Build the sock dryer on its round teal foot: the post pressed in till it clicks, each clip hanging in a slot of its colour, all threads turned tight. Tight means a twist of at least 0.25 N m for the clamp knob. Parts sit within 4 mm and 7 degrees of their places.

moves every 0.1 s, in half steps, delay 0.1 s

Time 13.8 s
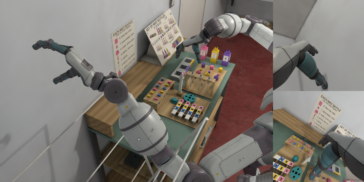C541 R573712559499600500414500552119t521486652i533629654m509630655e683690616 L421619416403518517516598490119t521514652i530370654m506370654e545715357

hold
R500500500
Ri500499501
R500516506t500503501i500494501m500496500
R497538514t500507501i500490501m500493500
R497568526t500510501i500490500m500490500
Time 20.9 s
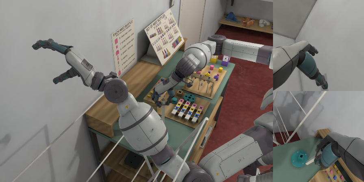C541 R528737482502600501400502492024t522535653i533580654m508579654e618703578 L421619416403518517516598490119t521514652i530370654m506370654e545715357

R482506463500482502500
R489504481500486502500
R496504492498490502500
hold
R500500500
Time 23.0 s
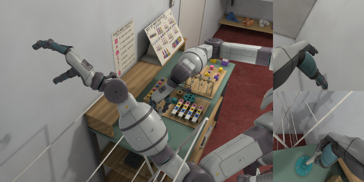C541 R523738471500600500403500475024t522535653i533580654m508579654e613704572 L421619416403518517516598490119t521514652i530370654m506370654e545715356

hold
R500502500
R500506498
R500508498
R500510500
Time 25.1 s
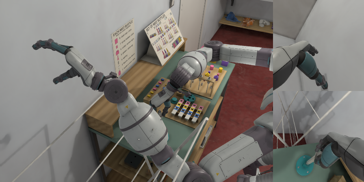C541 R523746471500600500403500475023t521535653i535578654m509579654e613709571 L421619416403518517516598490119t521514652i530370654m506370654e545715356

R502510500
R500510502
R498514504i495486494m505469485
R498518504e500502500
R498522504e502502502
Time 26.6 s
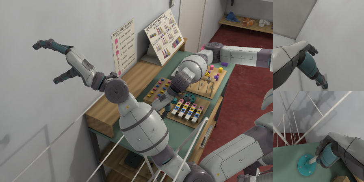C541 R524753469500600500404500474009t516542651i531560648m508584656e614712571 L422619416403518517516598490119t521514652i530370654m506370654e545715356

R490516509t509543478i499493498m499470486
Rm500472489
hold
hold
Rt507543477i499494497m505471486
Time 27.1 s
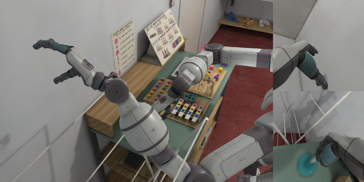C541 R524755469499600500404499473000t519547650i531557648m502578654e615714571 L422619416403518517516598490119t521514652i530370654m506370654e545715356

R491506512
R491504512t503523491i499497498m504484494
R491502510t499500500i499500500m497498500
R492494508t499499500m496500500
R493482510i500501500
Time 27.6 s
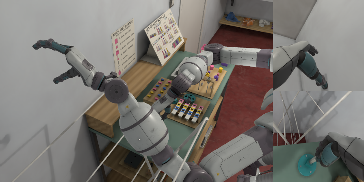C541 R523755469499600500404499473003t519544651i530557648m503578654e615714572 L422619416403518517516598490119t521514652i530370654m506370654e545715356

R493470510t500501499i501502500m499501499
R495460510t500501499i501503500m499501499
R495456510t500497499i501508501m499504499e494470504
R493454510t502492500i502520503m504506498
R498468508t503491501i502524504m508506498
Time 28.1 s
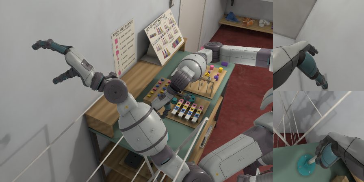C541 R523749470500600500403500474017t518538651i532566650m500585655e614711571 L421619416403518517516598490119t521514652i530370654m506370654e545715357

R498484504t502493502i501521504m505505500
R498492500t501498501i500507502m504500500
Ri500499501m502498501
Rm502497501
Rt500501500i500500501m501500500
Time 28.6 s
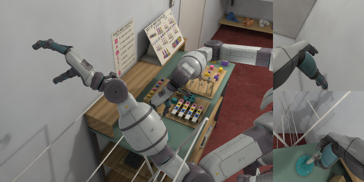C541 R523745471500600500403500475036t521531653i534586654m508589654e613708572 L421619416403518517516598490119t521514652i530370654m506370654e545715357

Rt500505501i500498500m500497500
Rt500508501i500494500m500494500
Rt500505500m500491500
Rt500504500i500495500m500495500
Rt500503500i500494500m500495500
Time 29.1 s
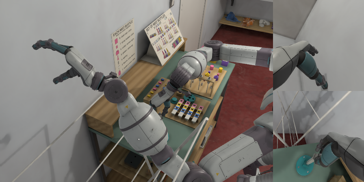C541 R523745471500600500403500475023t521537653i534581655m509581654e613708572 L421619416403518517516598490119t521514652i530370654m506370654e545715357

Rt500503499i500497499m500498499
Rt502520494i498490497m500490496
Rt500501500i500499500m500498500
Rt501509498i499496499m500496499
Rt503522491i498489496m499489495
Rt503528488i498487495m499487494
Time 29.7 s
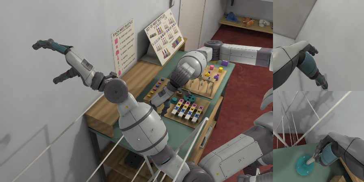C541 R523745471500600500403500475012t522543652i533575654m509576654e613708572 L421619416403518517516598490119t521514652i530370654m506370654e545715357

Rt502520492i499491497m499490496
Rt502517494i499492498
R500504500t502514495i499495498m500492497
R500508500t502511497i499497499m500494498
R500512500t501507498i500499500m500495499
R500518502t501505499i500500501m500496499
R498522502t501504499i500501500m500497499
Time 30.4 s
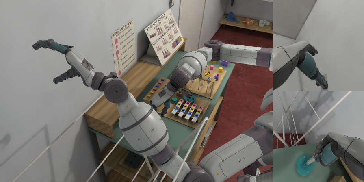C541 R523745470500600500403500474008t521545652i533572653m509576653e613708572 L421619416403518517516598490119t521514652i530370654m506370654e545715357

R498522500t501502499i500501500m500497499
R498516500t501501500i500502501m500498500
R500518500t501503500i500502501
R500522502t501508498i500501500m500496498
R500526502m500496499
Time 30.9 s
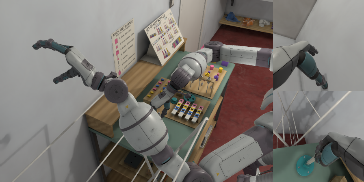C541 R523748470499600500403499474010t521543653i533571653m509576654e614710572 L422619416403518517516598490119t521514652i530370654m506370654e545715357

R500530504t501505499m500498500
R500534504i500500501
R500538504t501508497i500499500m500497499
R498540504m500498500
R498546504t501508498i500501501m500499500
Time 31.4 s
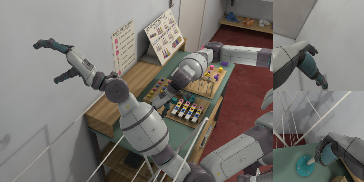C541 R523748470498600500403498474010t521542653i533570652m509574653e614711572 L422619416403518517516598490119t521514652i530370654m506370654e545715357

R494504502500500500500t501512497i500500501m500498500 L492506502
Rt502520494i499496500m500494499
Rm499493497
Rt502521493
hold
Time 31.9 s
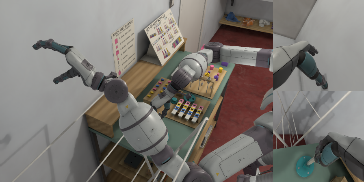C541 R523748470498600499403497474009t522542653i533569653m509573653e614712572 L421619416403518517516598490119t521514652i530370654m506370654e545715357

Rm500495498
R498502500t502517494i500498499m500496498
R498502500500500500500
hold
Rt501517495 L498502500
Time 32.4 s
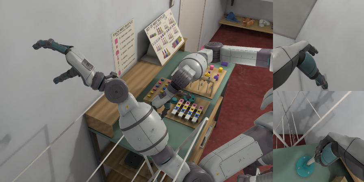C541 R523748470498600499403497474009t522542653i533569653m509573653e614712572 L421619416403518517516598490119t521514652i530370654m506370654e545715356

Rt501515495
Rt500507498i500499499m500498499
Rt500499500i500501500m500499500
Rm500501500
hold
Rt500500499i500502500m500502500
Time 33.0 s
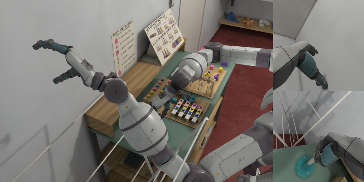C541 R523748470498600499403497474012t521540653i533570652m509574653e614712572 L421619416403518517516598490119t521514652i530370654m506370654e545715357

Rt500499499i500503500m500503500
Rt500495500i500507501m500506501
Rt500490501i501513502m500510501
Rt500488501i501514502m500510501
Rt500493500
Rt500498500
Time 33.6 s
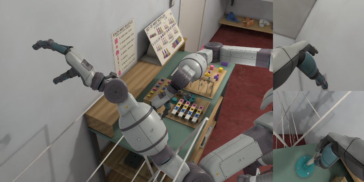C541 R522748470498600499403498474034t521530653i534583654m509585654e614712572 L421619416403518517516598490119t521514652i530370654m506370654e545715357

R500500500t500502500i500501500m500500501
R500484500500500498500t500499500i500502500m500502500
R500462502t500500501i500501500m500501500
R509438514500482500500t500496500i500504500m500504500
R522424531500458500500t500499500i500501500m500501500
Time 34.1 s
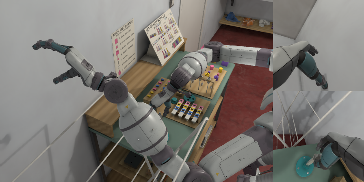C541 R522744470498600499403498474041t521527653i534588655m509589654e614710572 L421619416403518517516598490119t521514652i530370654m506370654e545715357

R543440560500446500500t500497500i500503500m500503500e551468565
R562472585500442500500t500494500i500506500m500506500
R569504600500446500500t500491500i500509500m500509500
R569524600498454498500t500489500i500510500m500510500
R567538596500458498500t500489500i500511500m500510500
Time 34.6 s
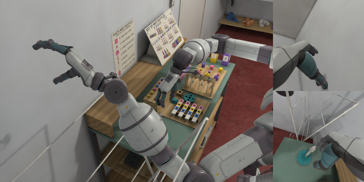C541 R535733487497600500425498434055t521520653i534596655m509596655e629705588 L421619416403518517516598490119t521514652i530370654m506370654e545715356

R567546592500460498500t500489500i500511500m500511500e589528553
R565552591500464498500t500489500i500511500m500511500e588526547
R563556591500466498500t500491500i500508500m500509500e584528538
R564562589500464498500m500505500e578530532
R562562589500464498500e573526526
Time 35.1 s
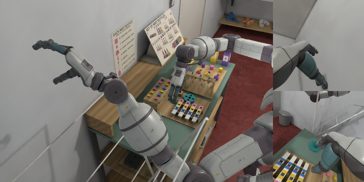C541 R552746512497600500452498412089t521503654i534613655m509613655e653714602 L421619416403518517516598490119t521514652i530370654m506370654e545715356

R562568587500464496500e569526520
R560570585500464498500e561522515
R558574581502460498500e555520513
R556576579502458498500e542520506
R547570566502458498500e526518501
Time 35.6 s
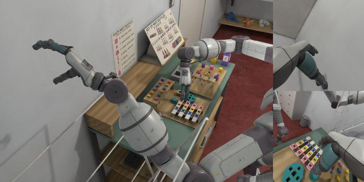C541 R569764535497600499485499401093t521501653i534614655m509615655e671720607 L421619416403518517516598490119t521514652i530370654m506370654e545715356

R537566552502460498500e510516499
R524550535502466498500e496512496
R513534519502474498500e488508493
R506520508502482498500e486504493
R502512504502488498500e490502495
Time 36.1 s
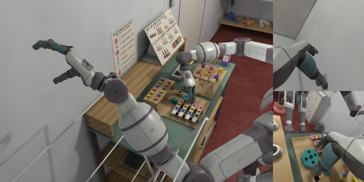C541 R577778547497600499518499402093t521501653i534614655m509615655e674724607 L421619416403518517516598490119t521514652i530370654m506370654e545715357

R502506502e494500498
R502504500500498500500
hold
hold
hold
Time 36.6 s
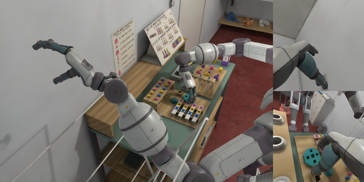C541 R578780548498600499523500403093t521501653i534614655m509615655e673725606 L421619416403518517516598490119t521514652i530370654m506370654e545715357

hold
R504502502
R506504502
R508506504
R508506504
R510506505
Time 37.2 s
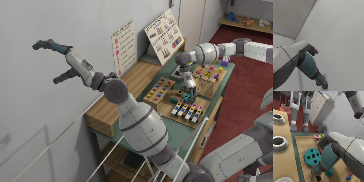C541 R579781548498600499523500403093t521501653i534614655m509615655e674725607 L421619416403518517516598490119t521514652i530370654m506370654e545715357

R508506504
R508506504
R506508502
R504510502
R504510502
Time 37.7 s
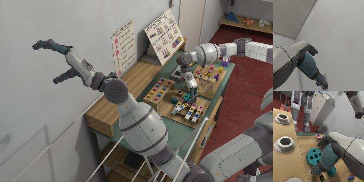C541 R581782549498600499523500403093t521501653i534614655m509615655e677725607 L421619416403518517516598490119t521514652i530370654m506370654e545715357

R502510502
R500510500
R500512500
R500512500
R500510500
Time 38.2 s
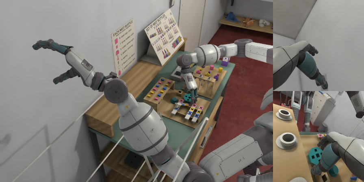C541 R581785550498600499523500403093t521501653i534614655m509615655e677726607 L421619416403518517516598490119t521514652i530370654m506370654e545715357

R500510498
R500510498
R500512500
R498510500
R498508500
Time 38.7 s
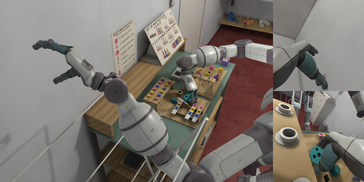C541 R581788550498600499523500403093t521501653i534614655m509615655e677728606 L421619416403518517516598490119t521514652i530370654m506370654e545715357

R500504500
R500500500m500499500
Rt501500500
hold
hold
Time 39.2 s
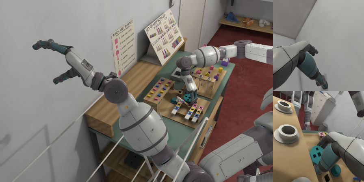C541 R581788550498600499523500403093t521501653i534614655m509614655e677728606 L421619416403518517516598490119t521514652i530370654m506370654e545715357

hold
hold
R502498500m500501500
Ri500499500m500498500
Rt500504500i500495500m500495500
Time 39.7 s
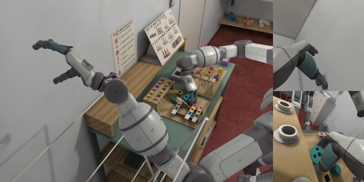C541 R581788550498600499523500403093t521501654i534614655m509614654e677728606 L421619416403518517516598490119t521514652i530370654m506370654e545715357

hold
Rt500504500i500495500m500495500
Rt500504500i500495500m500495500
Rt500504500i500495500m500495500
Rt500504500i500495500m500495500
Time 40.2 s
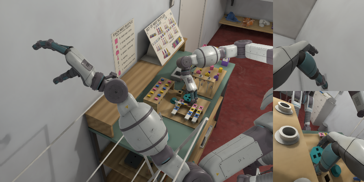C541 R581788550498600499523500403081t522506653i534608655m509607654e677728606 L421619416403518517516598490119t521514652i530370654m506370654e545715357

Rt500504500i500495500m500495500
Rt500502500i499499500m500499500
Rt500509500i499497500m500497499
Rt500516500i499494500m500494499
Rt500517500i500493500m499493499
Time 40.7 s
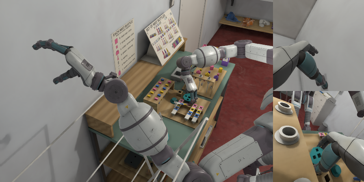C541 R581788550498600499523500403076t522508653i534604655m509604654e677728606 L421619416403518517516598490119t521514652i530370654m506370654e545715357

Rt501518499i500491500m499491499
Rt501517499
hold
Ri499491499
hold
R500496500
R500474500
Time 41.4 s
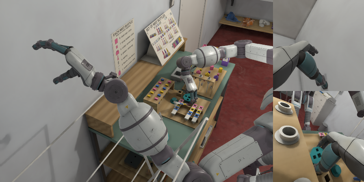C541 R581788550498600499523500403074t521509653i534603655m509603654e677728606 L421619416403518517516598490119t521514652i530370654m506370654e545715357

R496450498500504500500
R477428477500514500500
R456418456500526500500
R441418439500528500500e448474493
R433422432500524500500e434474489
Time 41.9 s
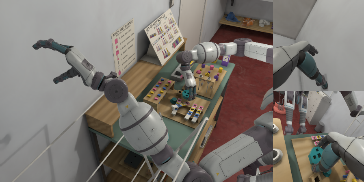C541 R578776546498600499516500401074t521509653i534603654m509603654e674724607 L421619416403518517516598490119t521514652i530370654m506370654e545715357

R430428426500520500500e425478480
R428436424500518500500e421482474
R426438424500516500500e417480470
R426444422498516500500e418480466
R424446420498516502500e420478462
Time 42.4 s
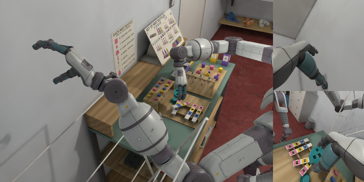C541 R558755525499600500494500400074t521509653i534603654m509603654e654718601 L421619416403518517516598490119t521514652i530370654m506370654e545715357

R422448420500516502500e418474458
R422452420500516502500e418474452
R422454418500518502500e421474448
R420456418500518502500e423470444
R420464416500518502500e423470440
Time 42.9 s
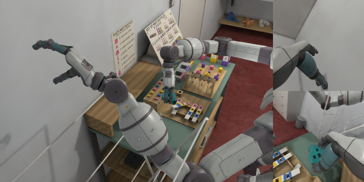C541 R537741503499600500478500402074t521509653i534603654m509603654e631711588 L421619416403518517516598490119t521514652i530370654m506370654e545715357

R418466416500520502500e427470436
R420470418500522502500e433472434
R430478426500522502500e445476441
R443490441502520502500e458482452
R458504460502518504500e474492467
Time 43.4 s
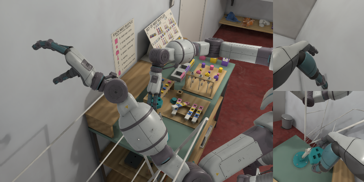C541 R516732481500600500461500408074t521509653i534603654m509603654e611702571 L421619416403518517516598490119t521514652i530370654m506370654e545715357

R473508475500516504500e489498483
R487512489498512502500
R494510496500508502500
R496506500
hold
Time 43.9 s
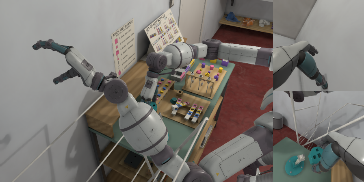C541 R509734474499600500449500414074t521509653i534603654m509603654e607701565 L421619416403518517516598490119t521514652i530370654m506370654e545715357

hold
hold
hold
R522502495
R545506490
